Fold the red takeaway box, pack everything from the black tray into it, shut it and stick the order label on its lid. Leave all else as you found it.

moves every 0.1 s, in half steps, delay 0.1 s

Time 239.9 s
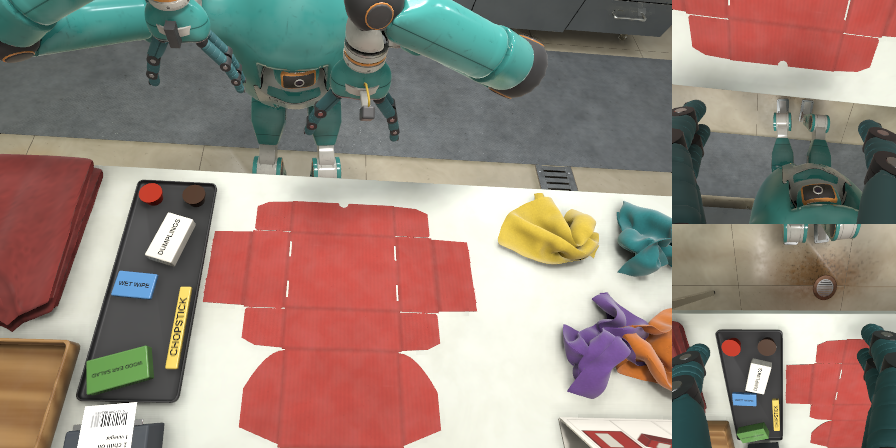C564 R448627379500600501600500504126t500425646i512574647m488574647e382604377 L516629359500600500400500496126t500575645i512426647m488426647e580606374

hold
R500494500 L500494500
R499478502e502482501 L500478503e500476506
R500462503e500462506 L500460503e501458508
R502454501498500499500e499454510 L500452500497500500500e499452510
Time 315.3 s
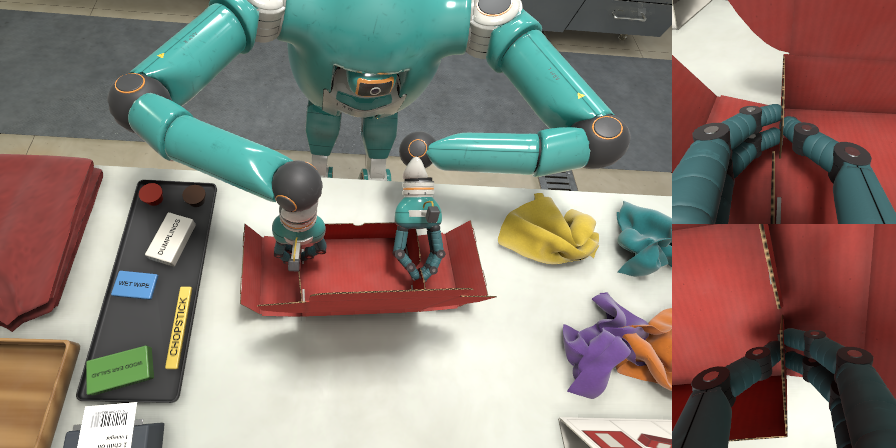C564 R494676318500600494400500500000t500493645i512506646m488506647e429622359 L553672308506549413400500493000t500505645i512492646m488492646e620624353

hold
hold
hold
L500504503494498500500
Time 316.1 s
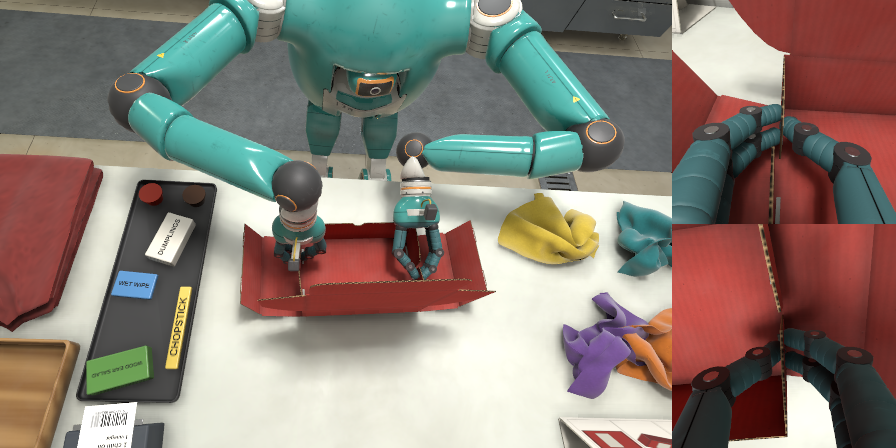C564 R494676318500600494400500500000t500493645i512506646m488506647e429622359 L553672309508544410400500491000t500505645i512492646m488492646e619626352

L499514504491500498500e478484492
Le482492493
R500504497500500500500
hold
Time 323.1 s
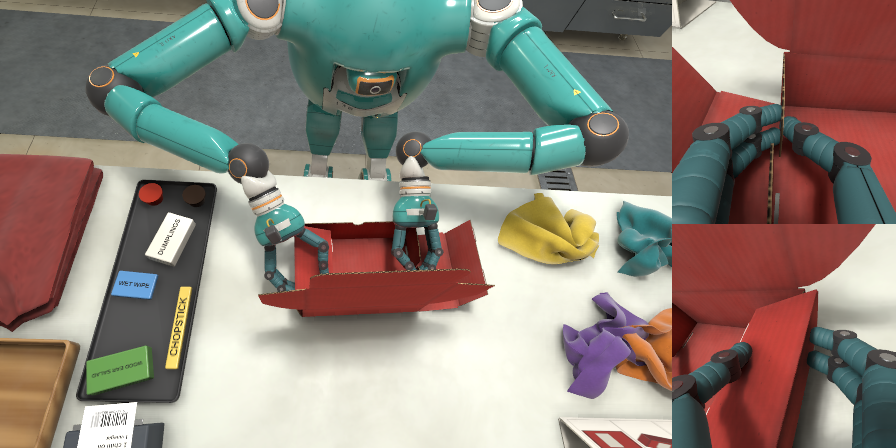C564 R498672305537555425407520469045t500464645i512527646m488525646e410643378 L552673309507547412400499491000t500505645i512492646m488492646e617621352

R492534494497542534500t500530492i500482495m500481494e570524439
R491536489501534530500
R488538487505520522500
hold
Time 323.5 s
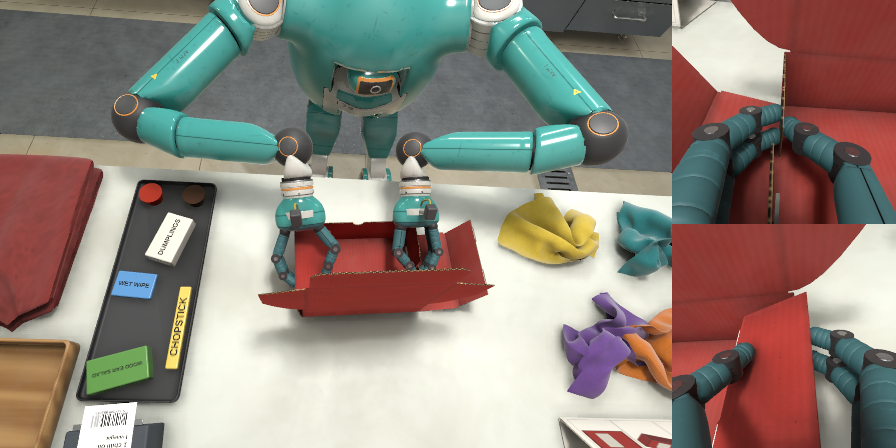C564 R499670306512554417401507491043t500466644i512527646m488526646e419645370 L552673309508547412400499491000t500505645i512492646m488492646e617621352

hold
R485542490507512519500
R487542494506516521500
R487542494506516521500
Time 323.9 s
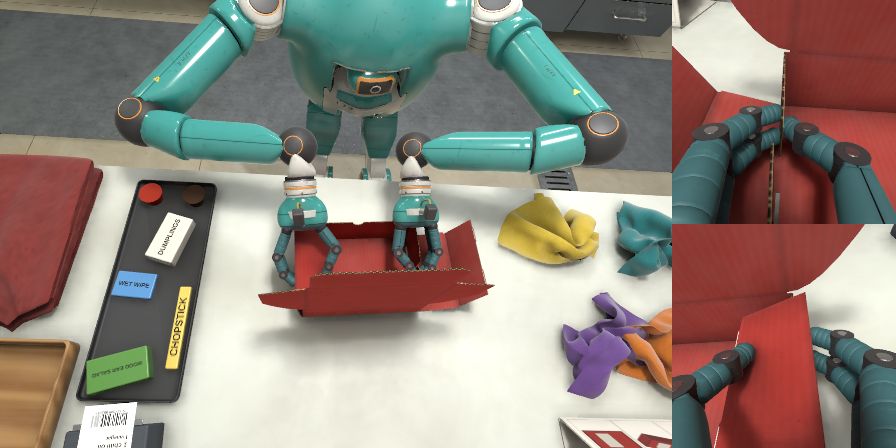C564 R499670306509553416400506493043t500467644i512527647m488526647e420646368 L552673309508547412400499491000t500505645i512492646m488492646e617621352

hold
hold
R485542493510508516500
R485540496
hold
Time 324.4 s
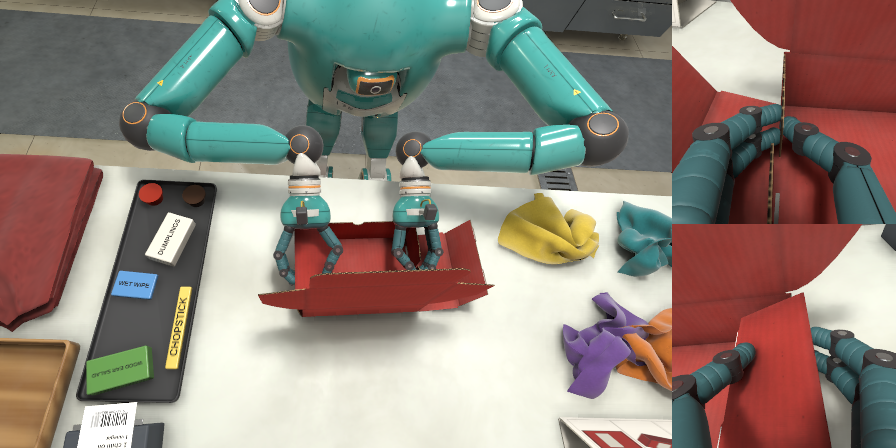C564 R499670306507553416400505495043t500466644i512528647m488526647e421646368 L552673309508547412400499491000t500505645i512492646m488492646e617621351

hold
hold
R485538496
R485538496509510518500
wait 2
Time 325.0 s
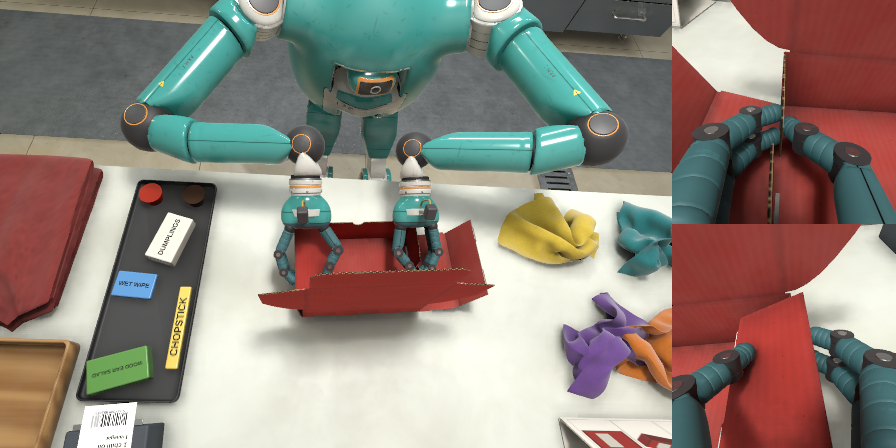C564 R499670306506553416400504496044t500466644i512528647m488526647e422646367 L552673309508547412400499491000t500505645i512492646m488492646e617621352

R485536496
R485536496508506515500
hold
hold
R485534496
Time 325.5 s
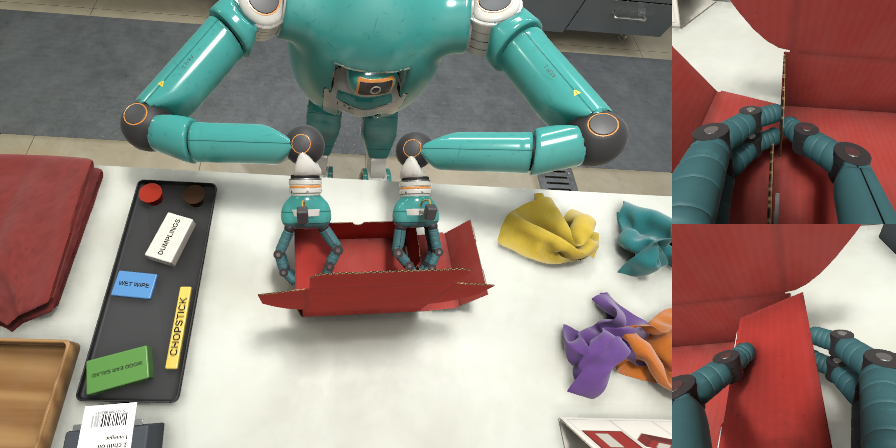C564 R499670306506554416400504496043t500466644i512527647m488526647e422646368 L552673309508547412400499491000t500505645i512492646m488492646e617621352

R485532496
hold
R485532496508508515500
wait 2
R487522497512486502500t500524494i500484495m500483494
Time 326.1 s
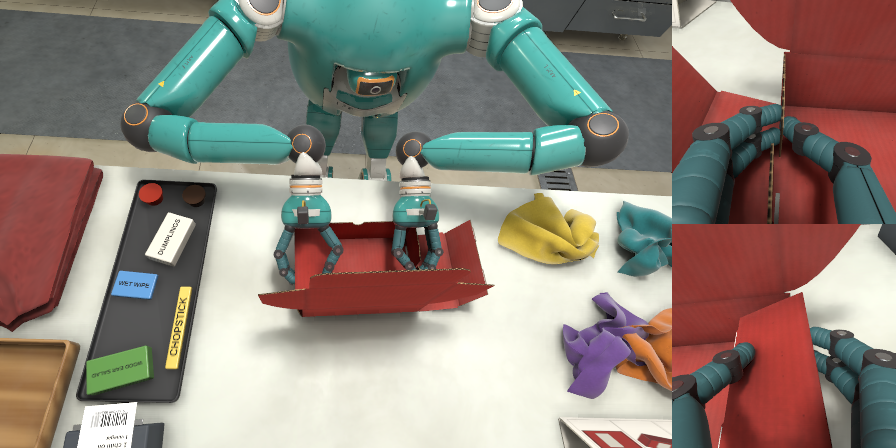C564 R499670306507554416400505494043t500467644i512527647m488526647e422646367 L552673309507547412400499491000t500505645i512492646m488492646e617621351

R488510495516466487500t500522495i500486495m500485495
R488506495518458479500t500518496i500489496m500488496
R489504491518456476500t500513497i500492498m500490497
R490502487516458475500t500509498i500493499m500490498
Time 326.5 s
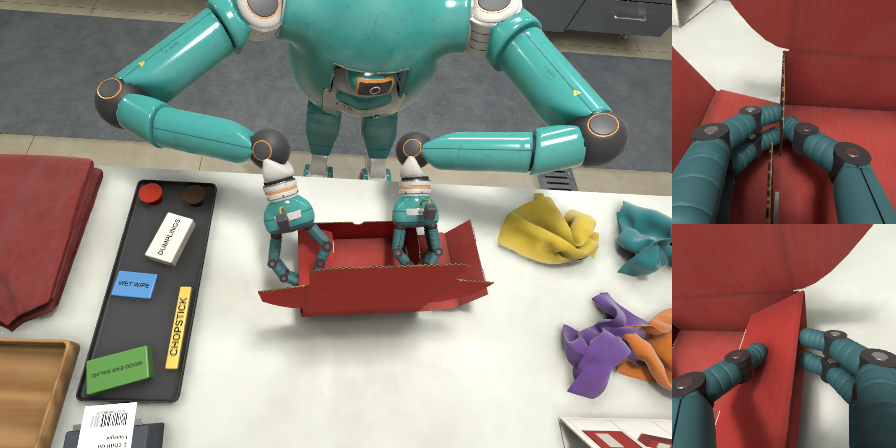C564 R498670306539559429408523469024t500478642i512519643m488519644e407639379 L552674309507548412400499491000t500505645i512492646m488492646e617621352

R490500484516460472500t500508499i500494500m500491499
R491500482515466473500t500505500i500496501m500493500
R493498484509474477500t500500501i500500502m500497501
R496500486507484482500t500497502i500503502m500500501e500514503
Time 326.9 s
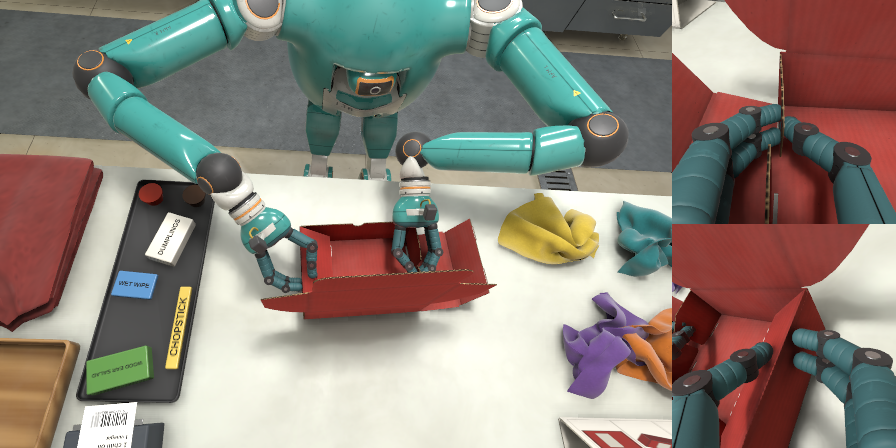C564 R497669304566555448425544450017t500481643i512515645m488516645e403633384 L552673309508547412400499491000t500505645i512491646m488492646e617621352

R499502492505492488500i500504502e503524500
Rt500500501i500501501m500499501
R501504498501498498500t500501500m500500501
Rt500501500
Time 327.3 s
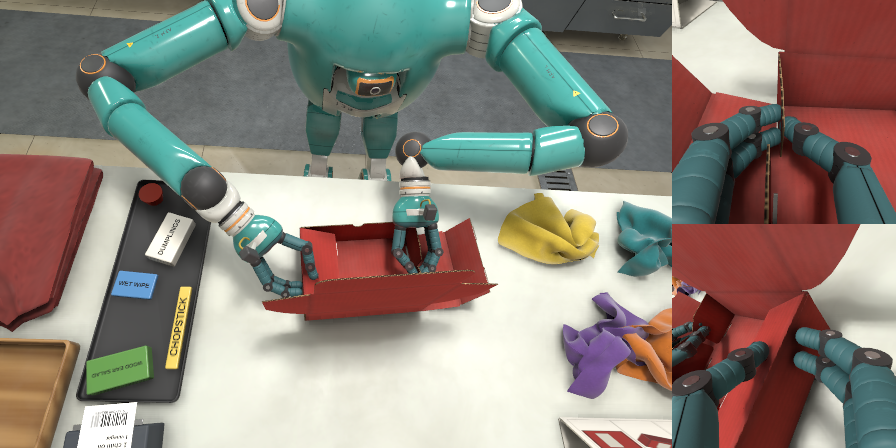C564 R497669303571552452430549448022t500478645i512518646m488516646e403636384 L552673309508547412400499491000t500505645i512491646m488492646e617621351

Rt500499500i500501500
Ri500501500
R504502501500496500500t500501500
R509500505500494503500t500501500m500501500
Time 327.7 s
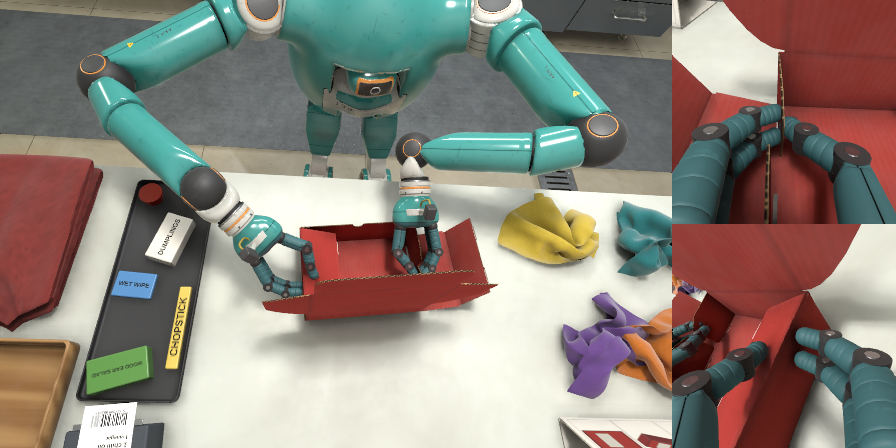C564 R497669303572552453430549448023t500478645i512518646m488517647e403636384 L552673309508547412400499491000t500505645i512491646m488492646e617621351

R510506503496500507500t500499500i500502500m500501500
R511516499492510512500t500496500i500503500m500502499
R511524499491518516500t500495500i500504500m500503500
R513522500489522519500m500502500
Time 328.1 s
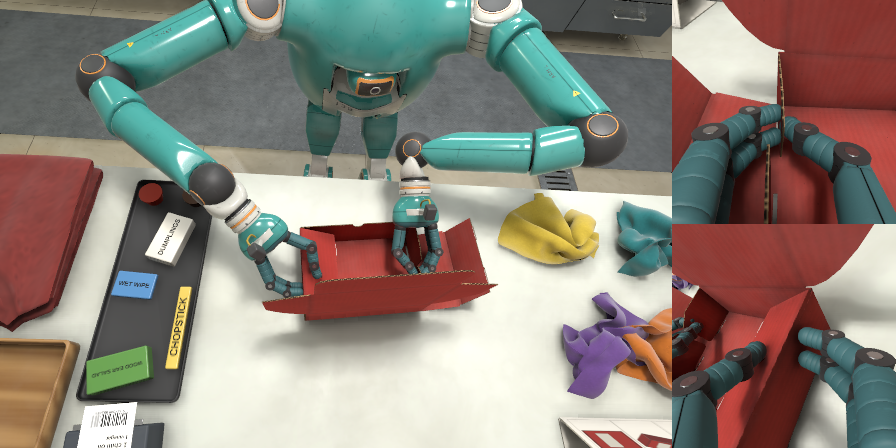C564 R499671303563556446423540450031t500474645i512522646m488522646e404635383 L552673309508547412400499491000t500505645i512491646m488492646e617621351

R513522500485528524500t500498500i500502500m500501500
R513520500484534528500i500501500
R513514498485538527500
R511512499486540525500
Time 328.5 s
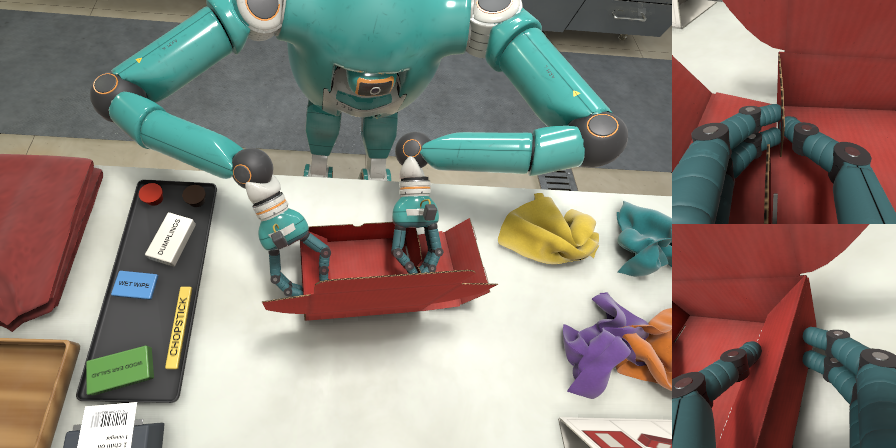C564 R500675303537559428407518467036t500472645i512524646m488524647e410644377 L552673309508547412400499491000t500505645i512491646m488492646e617621351

R510510501488536524500
R508504499490530521500m500497499
R506502500494520513500t500501499
R503502500498510506500i500498499m500496499
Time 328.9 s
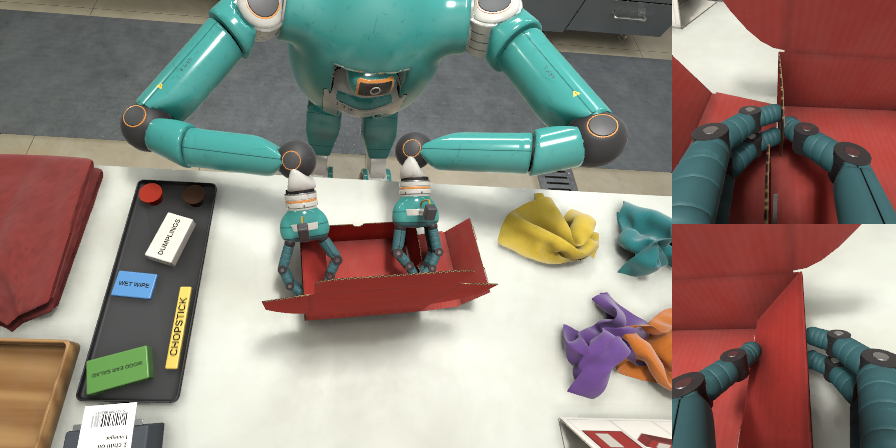C564 R501676303511557418401502488036t500472645i512525647m488525647e421650369 L552673309508547412400499491000t500505645i512491646m488492646e617621351

hold
Rt500501500m500497499
Rt500505500i500496500m500495499
R496500499500504503500t500513497i500490498m500489497
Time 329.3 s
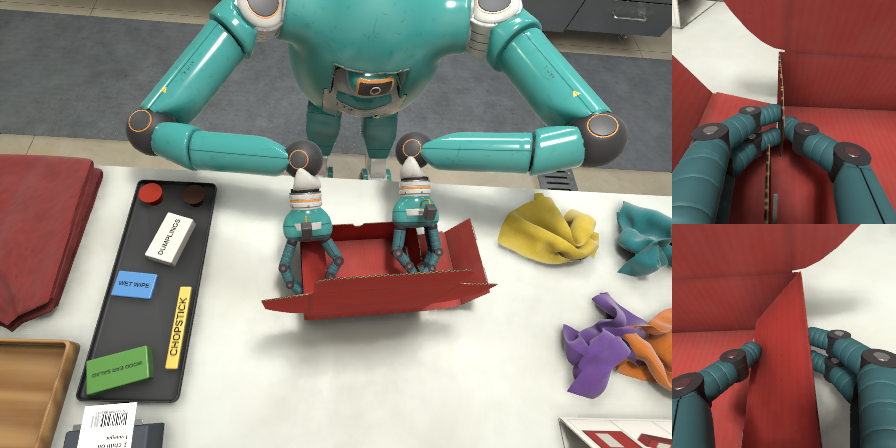C564 R501676303510557418401502489035t500473645i512525646m488524647e422650368 L552673309508547412400499491000t500505645i512491646m488492646e617621351

R488500495500510506500t500521493i500482495m500482494
R490500497500510506500t500521492i500481493m500480493
Rt500517493i500481493m500480493
Rt500514495i500483494m500481494
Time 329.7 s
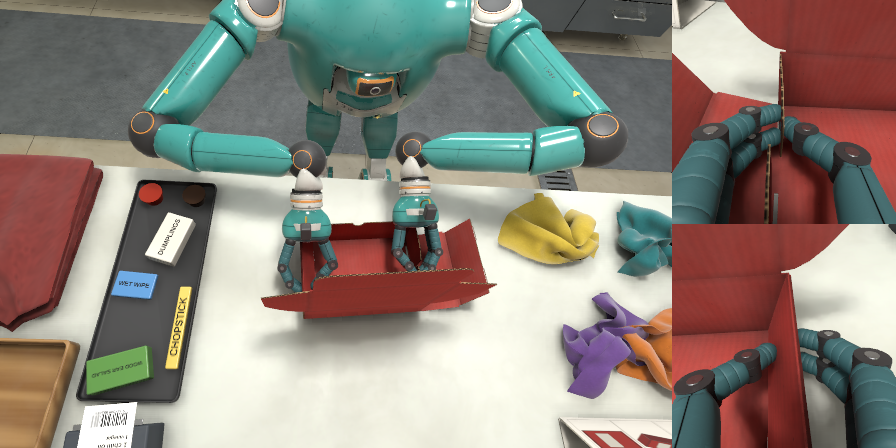C564 R498676303503557418400498494008t500488641i512514644m488514644e424650367 L552673309507547412400499491000t500505645i512492646m488492646e617621351

Rt500513495i500483494m500482493
R506498500498500499500t500513495i500483494m500482493
R503498500498498499500t500514494m500482492
R497496500500494497500i500483493m500482492
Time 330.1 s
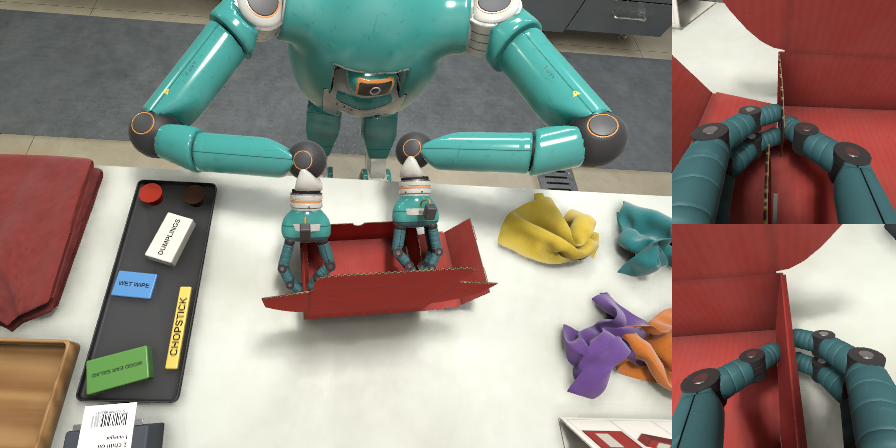C564 R498676302503557418400498495004t500491641i512511644m488511644e423650367 L552673309507546412400499491000t500505645i512491646m488492646e617621351

R496496502t500514494i500483493m500481492
R497496500t500514493
Rt500514493i500484494m500483493
R501498498497498497500t500515492
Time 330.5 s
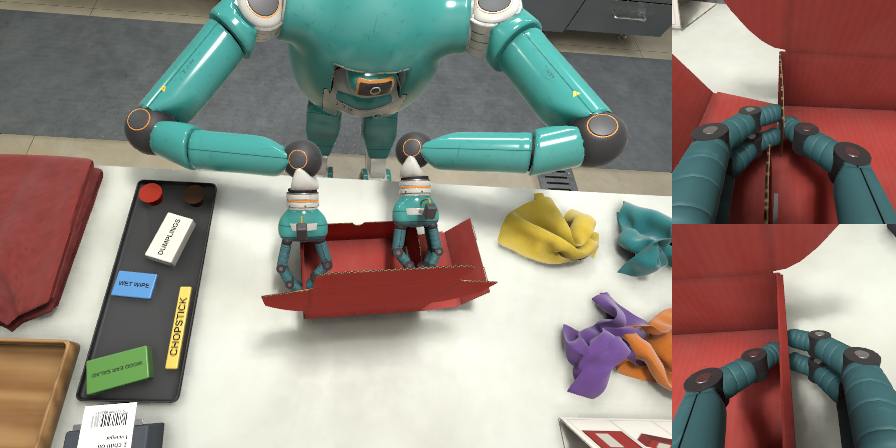C564 R497676303505558418400499493000t500491642i512509644m488509645e422649368 L552673309507546412400499491000t500505645i512492646m488492646e617622351

Ri500484493m500483492
R501500498498498499500
Rt500512495i500488495m500486494
R500500500496500499500t500509496i500490496m500488495
R500502500494502500500t500507497i500492496m500490496
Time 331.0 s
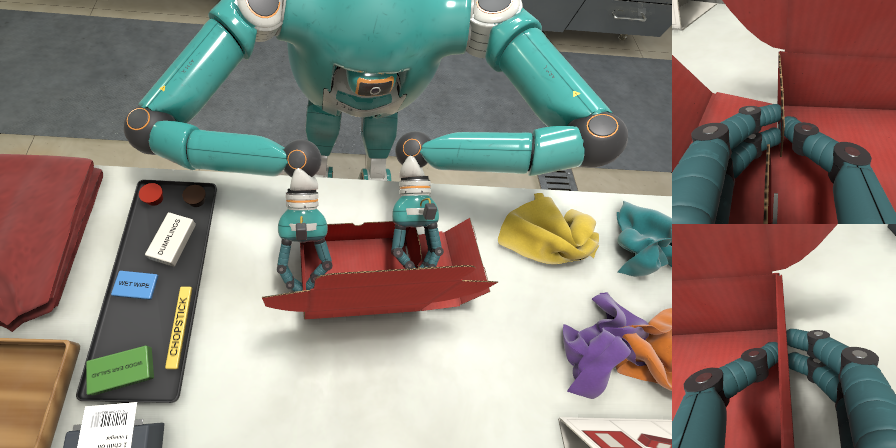C564 R497676303505557418400499493001t500490643i512508645m488508645e422650368 L552673309507546412400499491000t500505645i512491646m488492646e617622351

R501510498t500503499i500495498m500494497
R501516498t500502499i500496498
R501522498t500503499i500495498
R501530498t500505498i500493497m500491497
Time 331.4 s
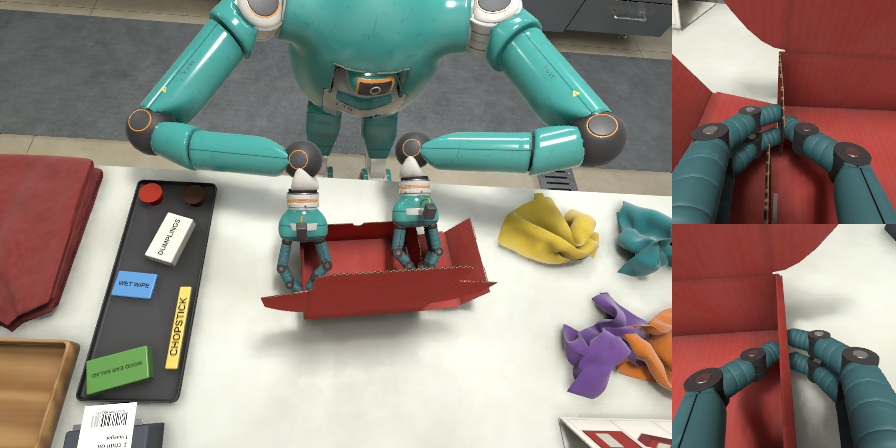C564 R497676303504556418400499494002t500490643i512509645m488509645e422650368 L552673309508546412400499491000t500505645i512492646m488492646e617622351

R500536500t500506498i500493498m500493498
R500538500
R498538499i500494498
hold
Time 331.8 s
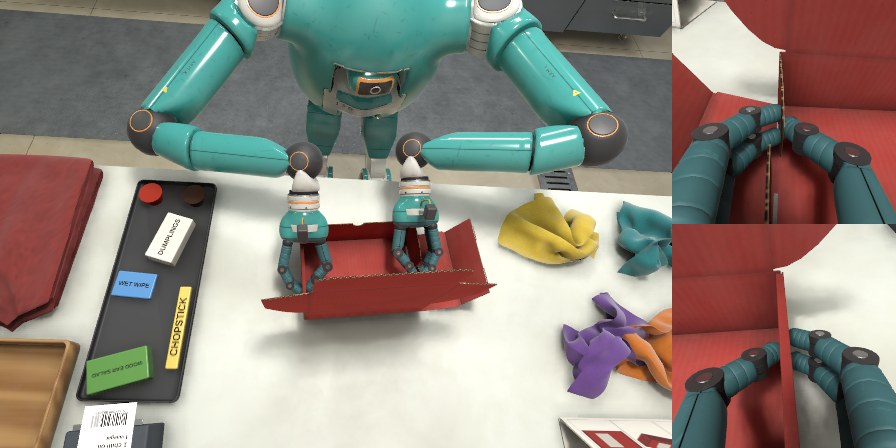C564 R498678303504558419400499494002t500491643i512510646m488510646e422651368 L552673309508547412400499491000t500505645i512492646m488492646e617622351

Rt500504498
hold
R497530500t500510495i500489495m500488495 Lt500486492i500511495m500510495
R497524500t500518491i500482492m500482492 Lt500499500i500501500m500501500
R497522497t500518490i500482491m500481491 L501502498496500499500t500501500i500499500m500499500
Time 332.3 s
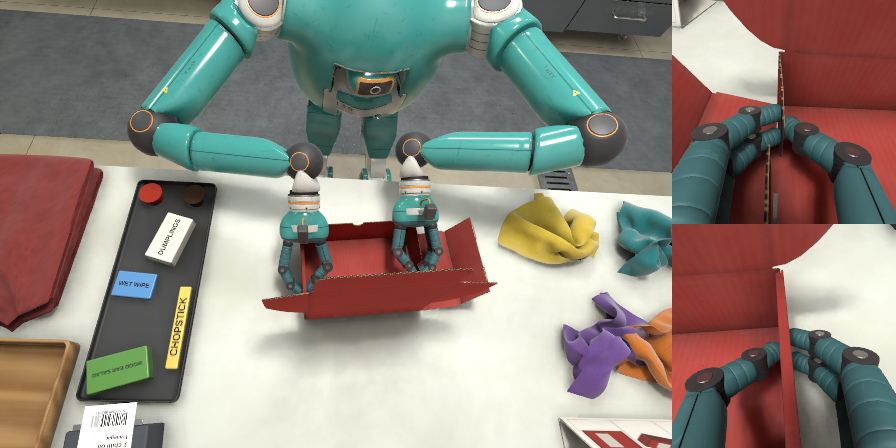C564 R498678303504558419400499494001t500492643i512509646m488509646e423651368 L552673309508548412400499491000t500506646i512490646m488491646e617622351

Rt500518490i500482491m500481491 L503478505504500498500t500502500i500498500m500498500
R497522500 L504444514518500500500t500503499i500497499m500497499
L504416527540500502500t500509500i500493500m500493500e533456520
R496522499 L516408534556502508500t500514500i500489500m500488500e557462532
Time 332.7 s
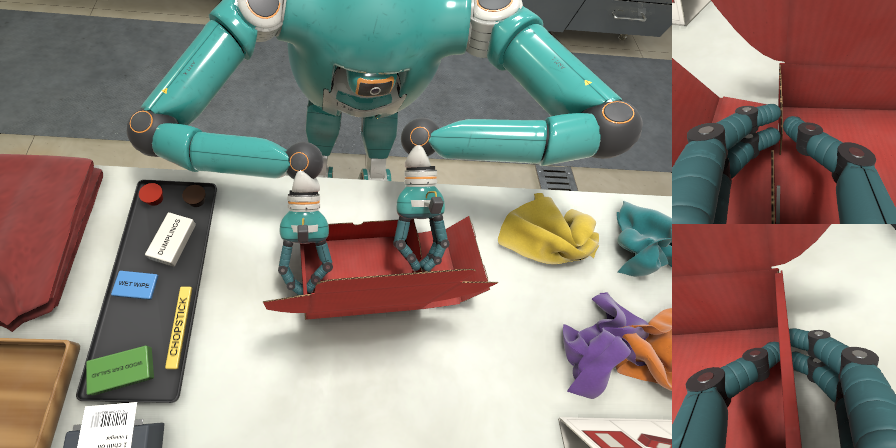C564 R498678303505558419400499494001t500491643i512509645m488509646e422651368 L553663313507562422400500491006t500511645i512487646m488488646e622614354

Re497514510 L540410526563510519500i500492501m500492501e587456558
L565422516558516531500
L588456504548518536500
L603492496537516534500m500499500
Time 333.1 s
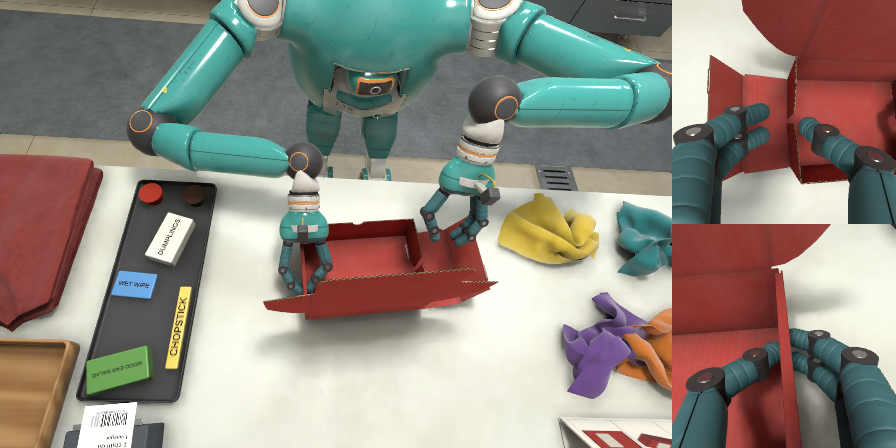C564 R498678303505558419400499493001t500491643i512509645m488509646e422651368 L565648319485588454402483498025t500522645i512479647m488480647e643608370

L606518490528512529500
L594528491523510522500
L572526493518508516500
L546520495511504509500
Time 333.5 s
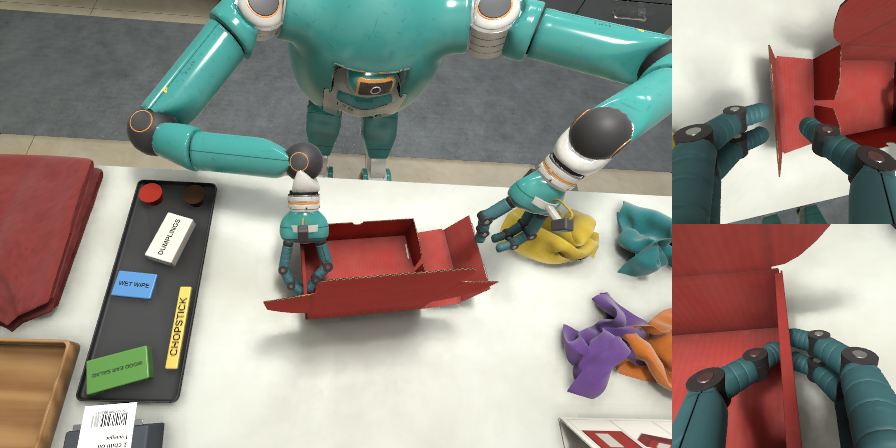C564 R498678303505558419400499493001t500491643i512509645m488509646e422651368 L586653318465590473407464501026t500522645i512479647m488479647e656610387

L521510497505502504500
hold
hold
hold
hold
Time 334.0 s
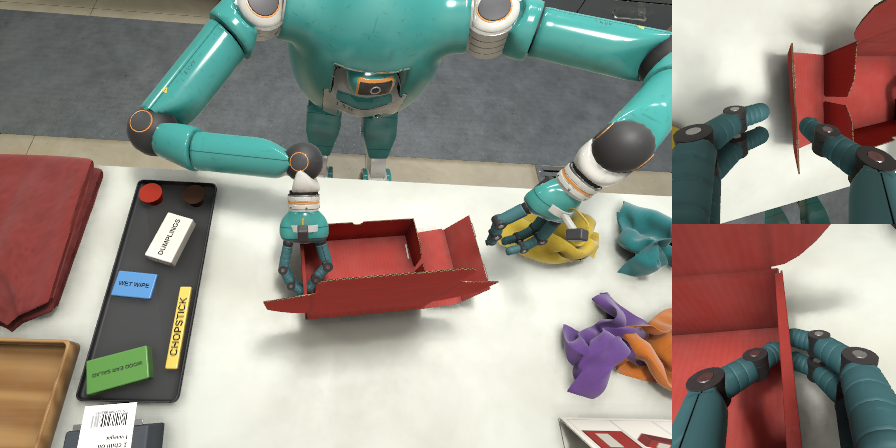C564 R498678303505558419400499493001t500491643i512509645m488509646e422651368 L588653318464590475407463502026t500522645i512479647m488479647e657610388

L497502497
L498504496
hold
hold
L498502499
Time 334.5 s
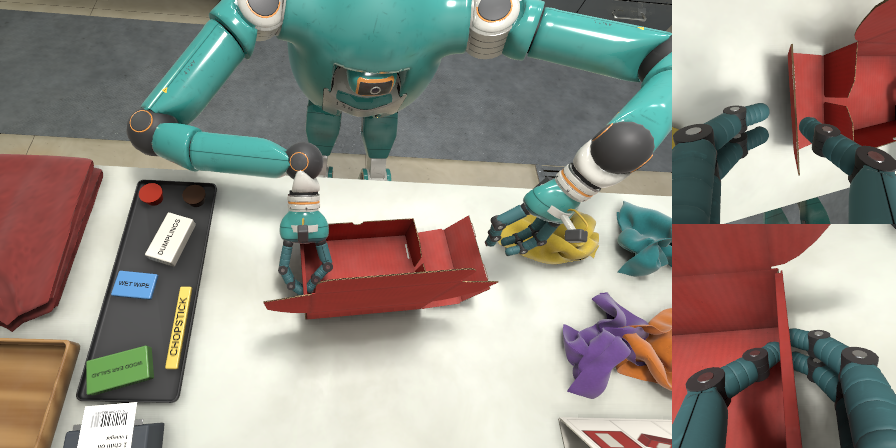C564 R498678303505558419400499493001t500491643i512509645m488509646e422651368 L587654318464590475407463502026t500522645i512479647m488479647e657611388

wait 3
Le501518496
Le501528493
Le501528493
hold
